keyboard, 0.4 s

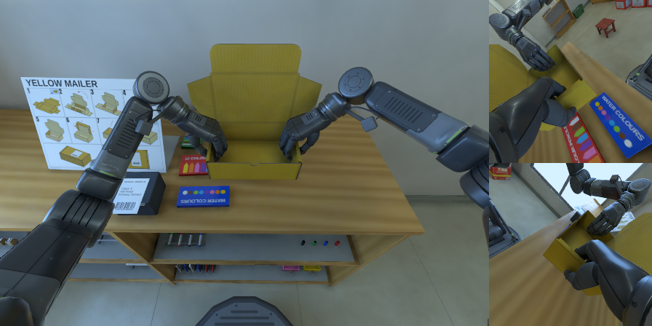R 142 430 404, -8 100 -1, -98 -8 -20, 3, tips 16 42 122, 21 61 125, 4 58 124, -12 55 119, -28 58 109. L -96 431 399, 6 100 -1, -99 6 12, 3, tips 15 -42 121, 19 -60 125, 4 -59 123, -12 -58 120, -28 -59 109. Base. Head 0 47. Camera 571, 0 75 66, 100 0 0

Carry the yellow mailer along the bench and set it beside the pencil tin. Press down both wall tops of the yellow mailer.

R> d1 x3 L> d1 x3 middle 1 1 -1 B 10 -59 0.0
